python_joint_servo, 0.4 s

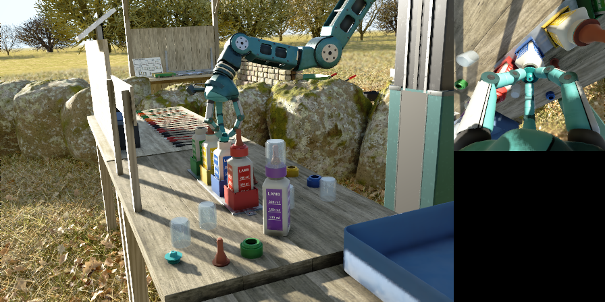R joints 6 29 76 18 -69 152, 600 -22 987, 0 0 -100, -93 -36 0, 21, tips 0 -16 150, 17 10 151, -18 10 151. Torso joints 835. Base. Camera 1011 1094 1250, -34 -90 -26, -93 36 -5
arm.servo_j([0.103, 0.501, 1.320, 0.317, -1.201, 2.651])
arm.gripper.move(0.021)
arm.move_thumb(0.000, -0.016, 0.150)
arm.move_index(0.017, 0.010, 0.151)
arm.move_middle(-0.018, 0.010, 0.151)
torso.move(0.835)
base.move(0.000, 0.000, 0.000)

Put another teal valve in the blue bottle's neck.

arm.servo_j([0.101, 0.498, 1.262, 0.324, -1.142, 2.632])
arm.gripper.move(0.006)
arm.move_thumb(0.000, -0.013, 0.149)
arm.move_index(0.009, 0.006, 0.147)
arm.move_middle(-0.011, 0.006, 0.147)
